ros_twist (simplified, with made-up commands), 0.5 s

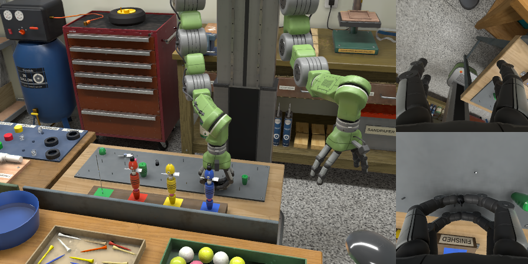R 476 -10 0, 0 0 -100, -21 98 0, 8, tips 18 -13 130, 18 10 130, -18 5 130, -18 -7 130. L 538 366 162, 0 0 -100, 53 -85 -1, 126, tips 18 74 147, 18 -74 147, -18 -74 147, -18 74 147. Base. Camera 1589 222 871, -84 -22 -50, -24 97 -2

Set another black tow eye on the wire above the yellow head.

right_twist: {linear: {x: -0.001, y: 0.010, z: 0.163}, angular: {x: 0.01, y: 0.00, z: 1.23}}
right_gripper: {position: 0.000}
right_thumb: {thumb_x: 0.000, thumb_y: 0.002, thumb_z: 0.000}
right_index: {index_x: 0.000, index_y: -0.003, index_z: -0.002}
right_middle: {middle_x: 0.000, middle_y: -0.003, middle_z: -0.002}
right_ring: {ring_x: 0.000, ring_y: 0.003, ring_z: -0.002}
left_twist: {linear: {x: 0.000, y: 0.000, z: 0.000}, angular: {x: 0.00, y: 0.00, z: 0.00}}
left_gripper: {position: 0.126}
left_thumb: {thumb_x: 0.000, thumb_y: 0.000, thumb_z: 0.000}
left_index: {index_x: 0.000, index_y: 0.000, index_z: 0.000}
left_middle: {middle_x: 0.000, middle_y: 0.000, middle_z: 0.000}
left_ring: {ring_x: 0.000, ring_y: 0.000, ring_z: 0.000}
cmd_vel: {linear: {x: 0.000, y: 0.000}, angular: {z: 0.000}}
